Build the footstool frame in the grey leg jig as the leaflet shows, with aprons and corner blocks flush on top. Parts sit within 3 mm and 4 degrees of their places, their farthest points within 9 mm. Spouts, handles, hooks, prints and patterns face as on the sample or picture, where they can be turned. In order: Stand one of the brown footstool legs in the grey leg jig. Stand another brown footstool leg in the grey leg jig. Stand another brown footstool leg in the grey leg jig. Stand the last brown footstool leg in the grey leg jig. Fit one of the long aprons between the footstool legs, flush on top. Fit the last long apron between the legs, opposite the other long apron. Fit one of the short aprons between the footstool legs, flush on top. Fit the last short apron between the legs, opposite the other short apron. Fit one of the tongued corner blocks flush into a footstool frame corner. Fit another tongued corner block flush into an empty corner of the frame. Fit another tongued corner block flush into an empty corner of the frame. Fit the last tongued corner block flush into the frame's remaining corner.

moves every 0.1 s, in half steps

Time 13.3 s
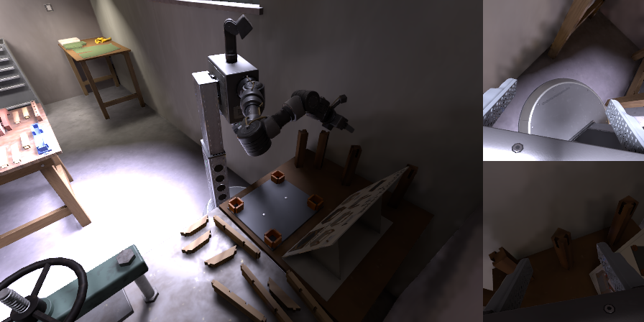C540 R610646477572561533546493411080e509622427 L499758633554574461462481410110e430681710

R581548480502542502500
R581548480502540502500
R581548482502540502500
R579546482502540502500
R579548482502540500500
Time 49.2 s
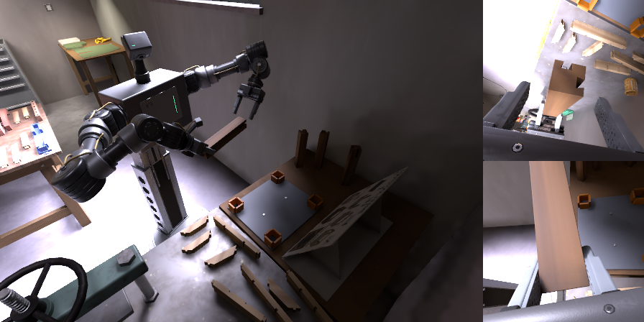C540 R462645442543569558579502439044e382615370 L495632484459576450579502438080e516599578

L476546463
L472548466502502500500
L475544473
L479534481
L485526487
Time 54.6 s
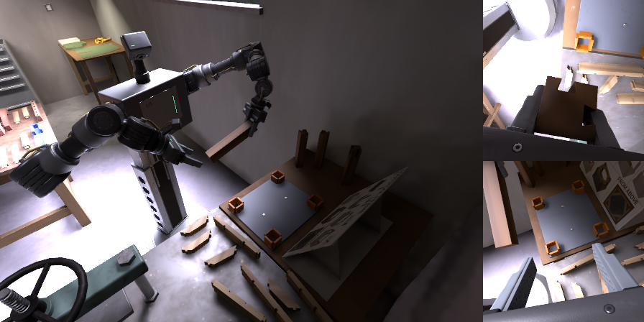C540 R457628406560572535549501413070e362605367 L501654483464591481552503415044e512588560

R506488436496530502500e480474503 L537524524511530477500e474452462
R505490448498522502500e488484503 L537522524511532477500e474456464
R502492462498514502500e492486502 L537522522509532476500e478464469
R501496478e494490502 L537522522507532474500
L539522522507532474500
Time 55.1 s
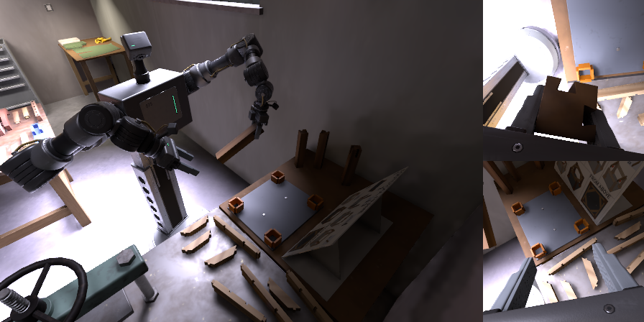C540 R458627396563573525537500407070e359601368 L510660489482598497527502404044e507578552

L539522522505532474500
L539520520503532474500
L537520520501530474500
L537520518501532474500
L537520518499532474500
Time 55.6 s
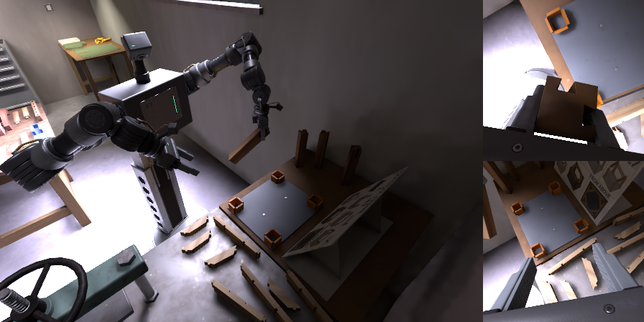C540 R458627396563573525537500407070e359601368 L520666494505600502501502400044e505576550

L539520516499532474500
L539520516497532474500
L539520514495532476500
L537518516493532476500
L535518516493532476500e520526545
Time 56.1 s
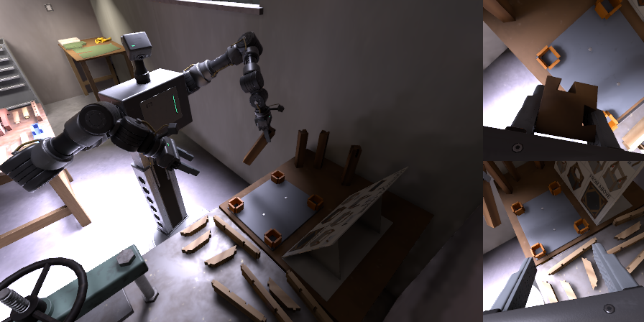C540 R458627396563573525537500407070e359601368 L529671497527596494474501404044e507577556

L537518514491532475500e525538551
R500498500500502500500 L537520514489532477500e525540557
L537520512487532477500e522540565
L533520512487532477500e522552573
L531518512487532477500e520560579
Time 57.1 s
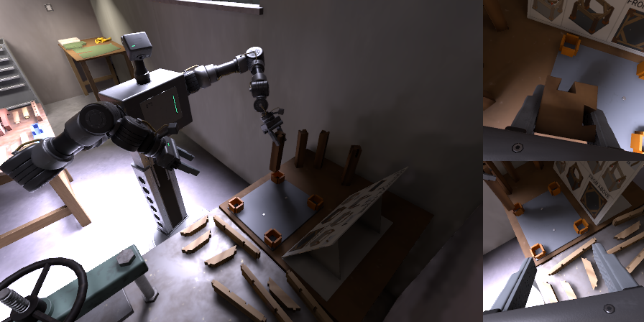C540 R458627396563573525536500407070e359601368 L545682502546575453429501430044e515602590

L514530505489518489500
L508530502492510494500
L502522500
R498500498
hold
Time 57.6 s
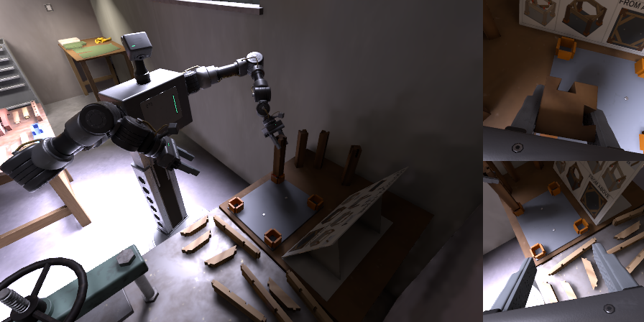C540 R458627396563573525536500407070e359601368 L547687503546571447424500435044e514610597

hold
hold
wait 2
L498500496498502500500
L496504494
L498508496
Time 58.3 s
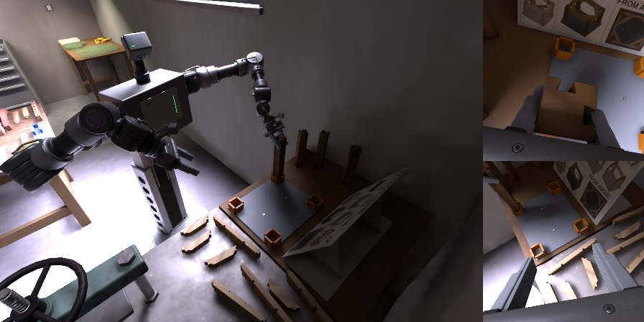C540 R458627396563573525536500407070e359601368 L547688502546571446424500435044e514611597

L498510498
L500510500
L500512502
L500512502
L498512502
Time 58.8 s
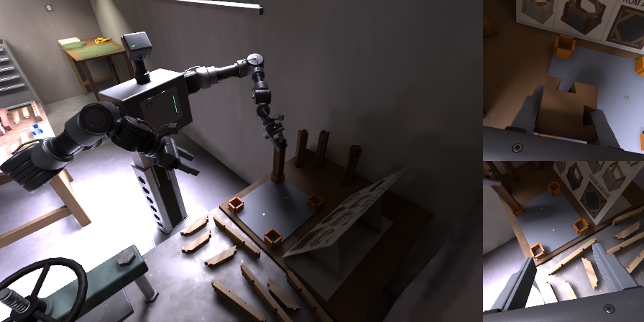C540 R458627396563573525536500407070e359601368 L547691502546571446424500435044e515613597

L498510500
L500510500
L500512500
L498512500
L498512502
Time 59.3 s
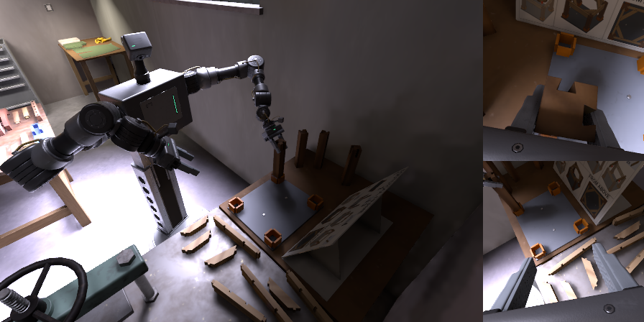C540 R458627396563573525536500407070e359601368 L547694502546571446424500435044e515615596

L498510502
L500510502e502500494
L500512500
L498512500
L498512500e498516506
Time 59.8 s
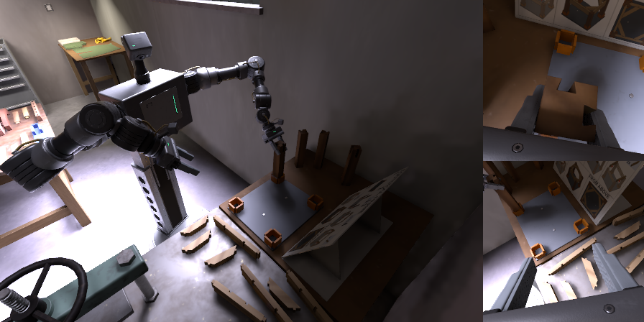C540 R458627396563573525536500407070e359601368 L547697502546571446424500435044e515616595

L498510502e502520504
L500510502e500520506
Le502512502
hold
hold
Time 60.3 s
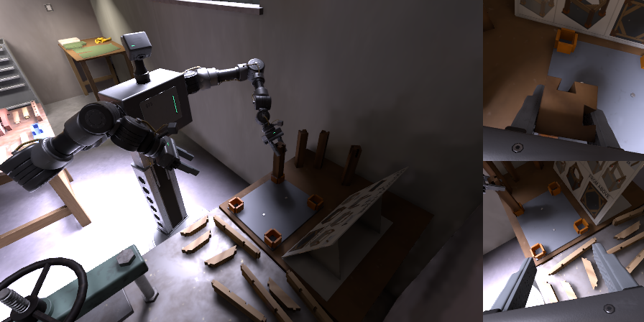C540 R458626396563573525536500407070e359601368 L547698502546571446424500435044e515619596

hold
L500500500500500500524
L500498500
hold
hold
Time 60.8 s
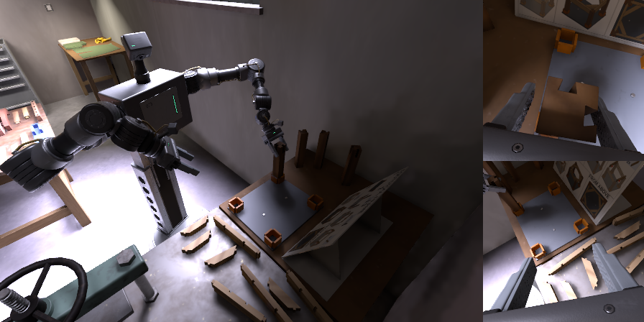C540 R458627396563573525536500407070e359601368 L547698502546571446424500435068e515619596

hold
hold
hold
hold
hold
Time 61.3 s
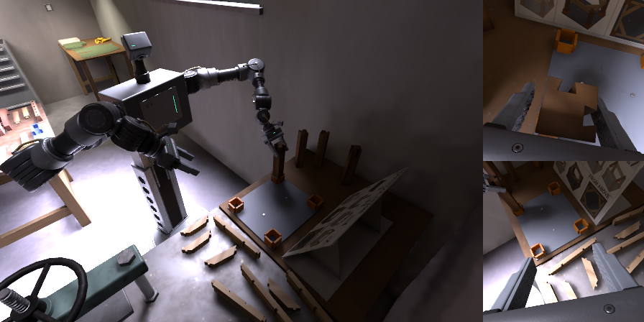C540 R458627396563573525536500407070e359601368 L547698502546571446424500435068e515619596

L498478502
L498456502500500500512
L498426504500496500500
L496412508500490500500
L499406516498478500500e492436500
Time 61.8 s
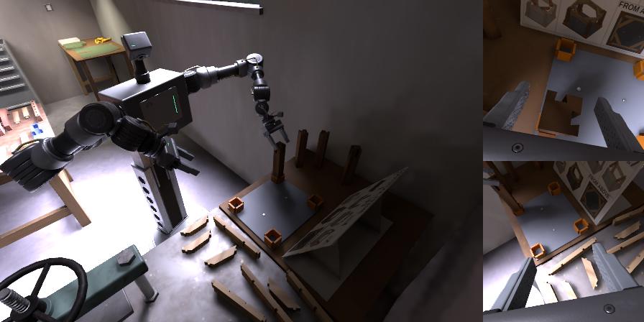C540 R458627396563573525536500407070e359601368 L546684503548570448427500432080e514613598

L505412526498466498500
L514424537498460498500
L524440545500458498500
L535464554500458500500
L545484563502456500500
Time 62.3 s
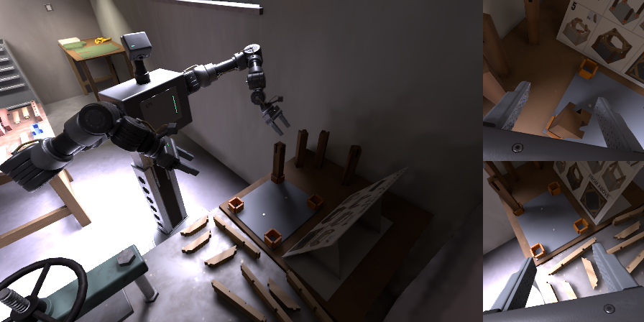C540 R458627396563573525536500407070e359601368 L551669513563569465452499412080e512600596

L548508565502456502500
L547524561502458502500e505492476
L543538554502458504500
L543540552502458504500
L543544552502458504500
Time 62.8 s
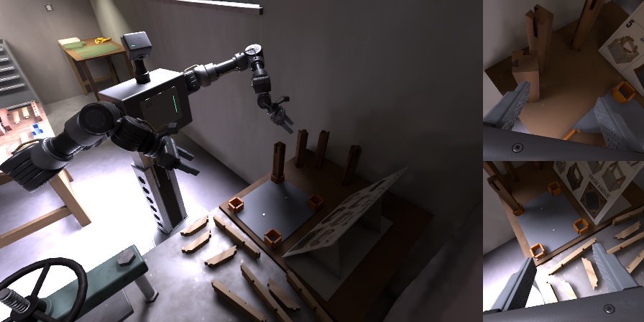C540 R458627396563573525536500407070e359601368 L562676527569572490486499401080e514599591

L545546557502460504500
L541544552502462504500
L537542546500468506500
L530536534500478504500
L523530525500486502500
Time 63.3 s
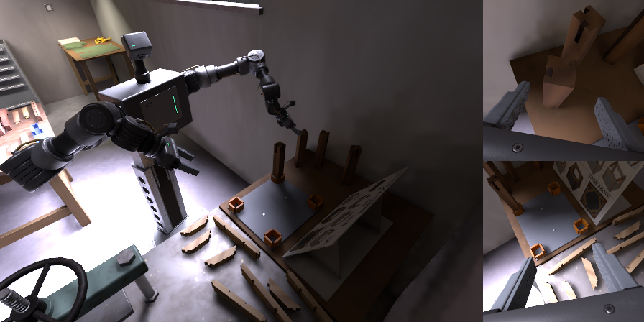C540 R458627396563573525536500407070e359601368 L572686538566574508512500401080e516605586

L511518515
L504506506500498500500
hold
hold
hold
L514514501
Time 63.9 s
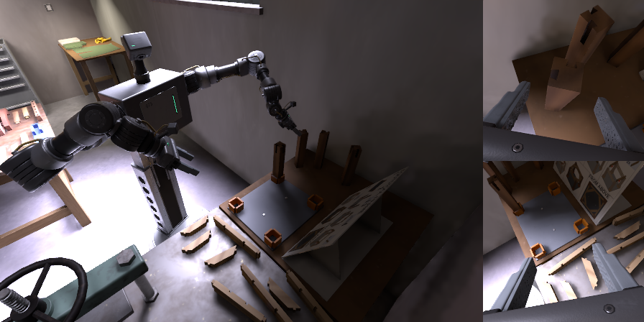C540 R458627396563573525536500407070e359601368 L573687539566574509514500401080e516606585

L526528503
L538544506e506538498
L544548506e506546500
L544550508e504542498
L538542506
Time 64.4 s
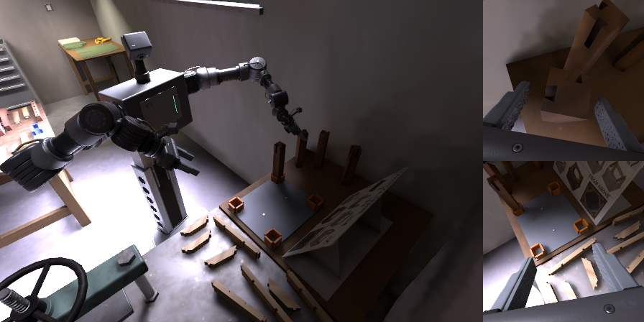C540 R458627396563573525536500407070e359601368 L582698541566574510514500401080e518614585

L528532504
L520522503
L512512503
hold
hold
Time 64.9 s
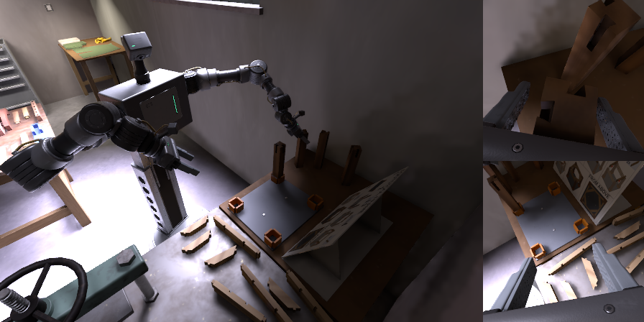C540 R458627396563573525536500407070e359601368 L586702541566574509514500401080e518618583

L500500500500500500460
L500500500500500500460
L500500500500500500460
L500500500500500500460
L500500500500500500460
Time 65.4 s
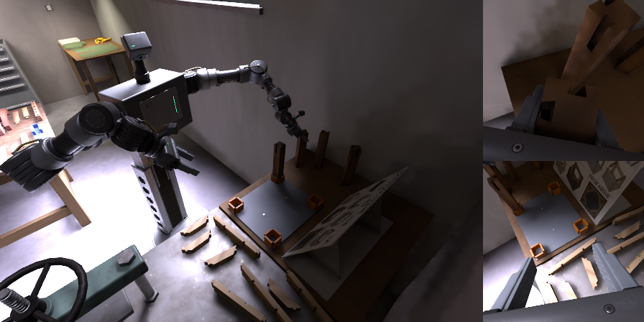C540 R458627396563573525536500407070e359601368 L586702541566574509514500401044e518618583

L500500500500500500490
L500500500500500500490
L500500500500500500490
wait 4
L498480498
L496460494500502500500
L492438471500506500500
L483434445500510500500
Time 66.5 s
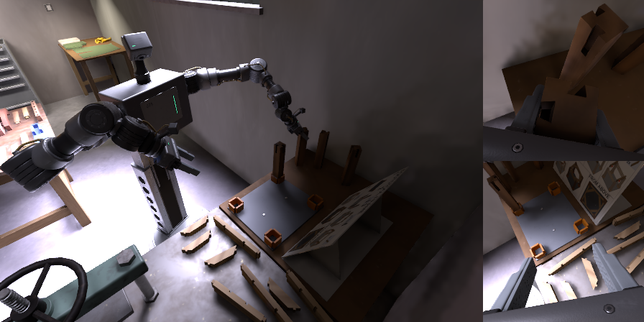C540 R458627396563573525536500407070e359601368 L586696540566575508512500401044e518614584

L475446414500516500500
L468464396500522500500e505476446
L464480386500524500500e503482440
L460486386498524500500e504488436
L454490387498524500500e499490442
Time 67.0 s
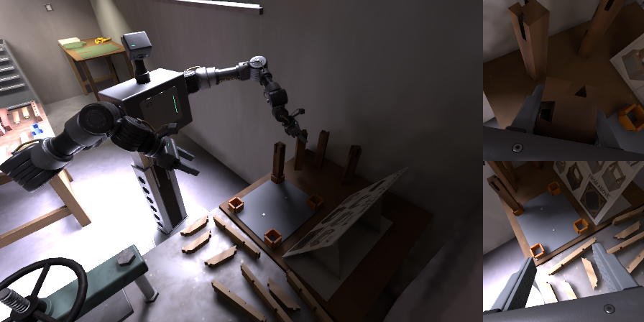C540 R458627396563573525536500407070e359601368 L578688515567575497496500400044e518609571

L448490393500526500500
L444488397500526500500
L436490396500526500500
L431490400500524500500
L425492404500524500500e491492441
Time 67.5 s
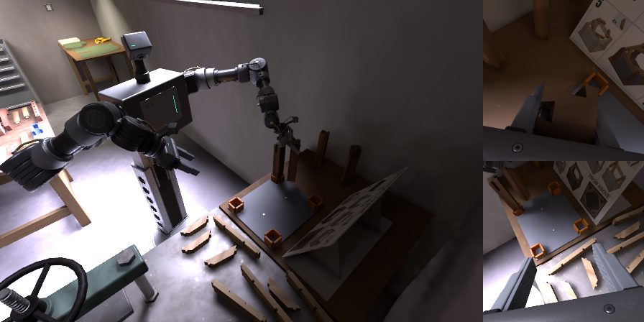C540 R458627396563573525536500407070e359601368 L564686490564575483475500403044e517608557

L421490411500524500500e489488443
L416490417500524500500e487484447
L408488421498526500500
L404490427498526500500
L399490434500524500500
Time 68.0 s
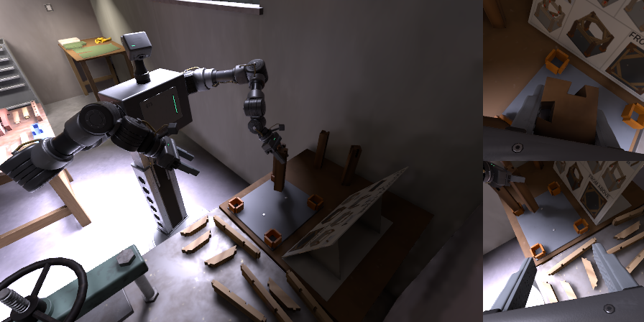C540 R458627396563573525536500407070e359601368 L543684470560574470455500411044e515605545

L395490440500524500500
L391490446500524500500
L389490452500526500500e477482449
L388490460500526500500
L386490468500524500500
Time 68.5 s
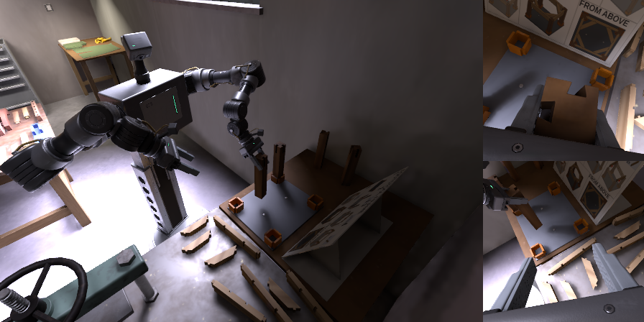C540 R458627396563573525536500407070e359601368 L517682457552574458438500422044e509602532

L383492473500524500500
L383494477500524500500
L393504482500520500500e461484440
L411516487500514500500e455478437
L442528493500508500500e463486450
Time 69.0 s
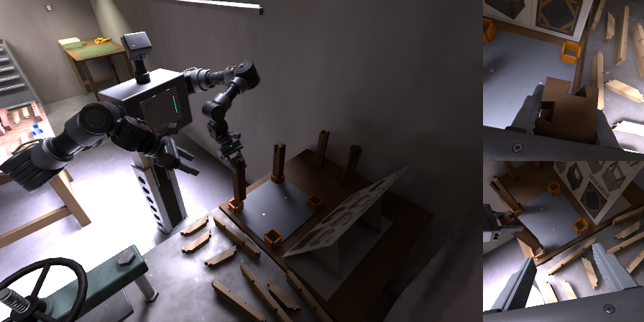C540 R458627396563573525536500407070e359601368 L491682452544574449425500434044e501598518

L468530496
L490522499
hold
hold
hold
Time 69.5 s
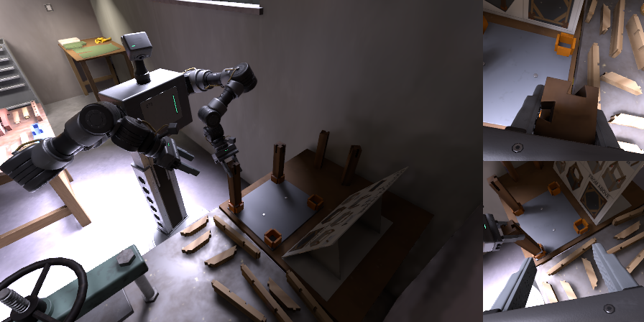C540 R458627396563573525536500407070e359601368 L487687451543574449424500435044e498599514

hold
hold
hold
L502504500502500500500
L502508500
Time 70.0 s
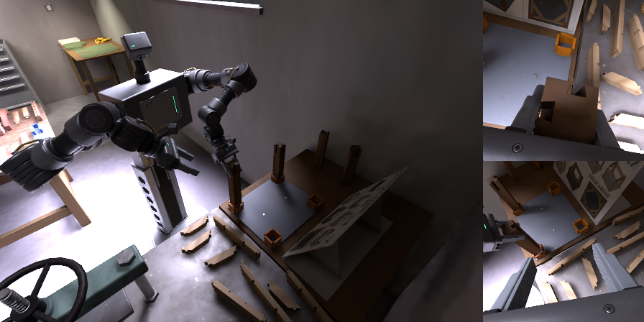C540 R458627396563573525536500407070e359601368 L487687451544574449424500435044e498599514

L500510500
L498510500
L500510500
L500510502
L500510502
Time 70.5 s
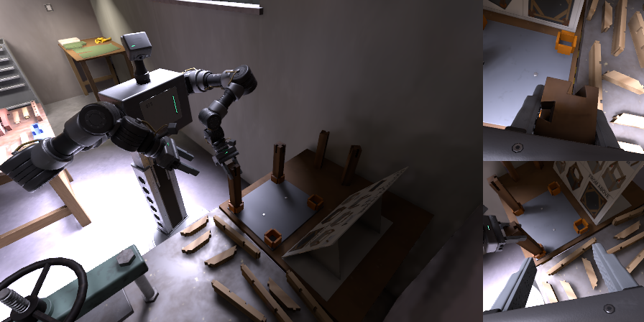C540 R458627396563573525536500407070e359601368 L487690451544574449424500435044e498602513

L500510502
L500510502
L500510502
L500510502
L500510500
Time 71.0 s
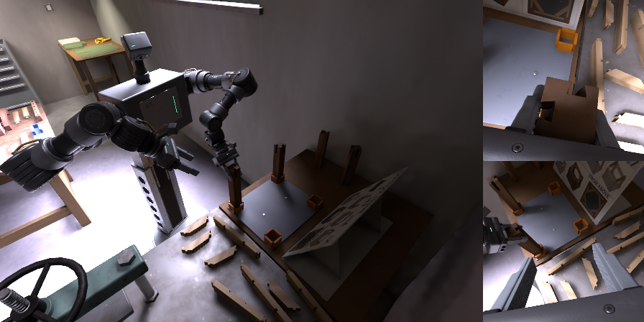C540 R458627396563573525536500407070e359601368 L487693451543574449424500435044e499604513

L500510500
L500510502
L500510502
L500510502
L500510502
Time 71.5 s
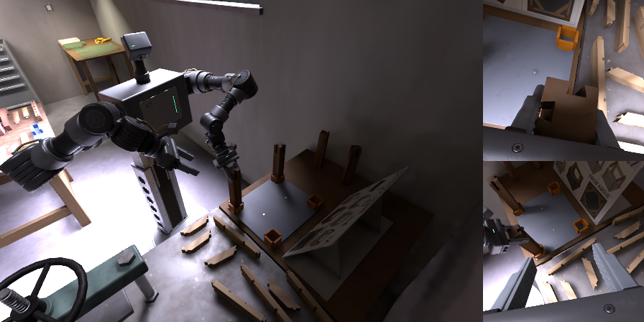C540 R458627396563573525536500407070e359601368 L487696451543575449424500435044e499607513

L500512502
L500512502
L500510502
L500510500
L500510500
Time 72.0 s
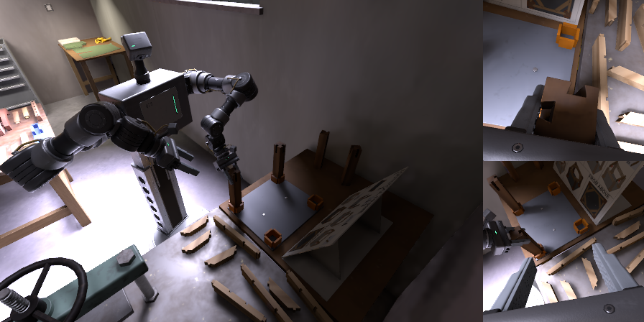C540 R458627396563573525536500407070e359601368 L487699451543575449424500435044e500610512

hold
hold
hold
L500502500502500500524
L500500502
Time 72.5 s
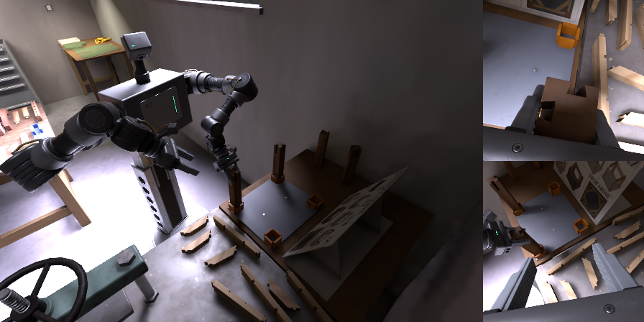C540 R458627396563573525536500407070e359601368 L487699451543574449424500435044e500610512

hold
hold
hold
hold
L500498500
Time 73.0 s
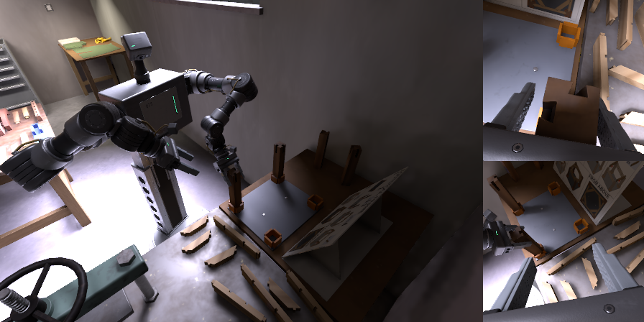C540 R458627396563573525536500407070e359601368 L487699451543575450424500435068e499610512

hold
hold
hold
hold
hold
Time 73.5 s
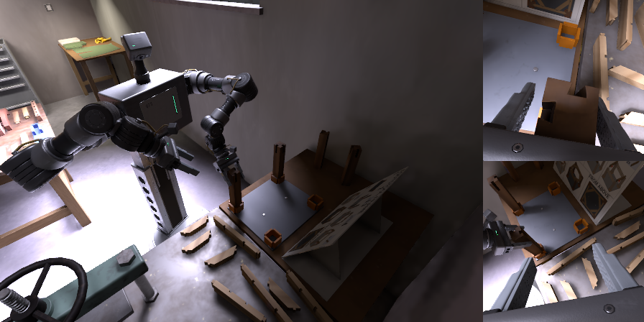C540 R458627396563573525536500407070e359601368 L487699451543575450424500435068e499610512

L498480502
L498458504
L498428506498500500500
L499412512498500500512e495422522
L517402523498500498500e500412540
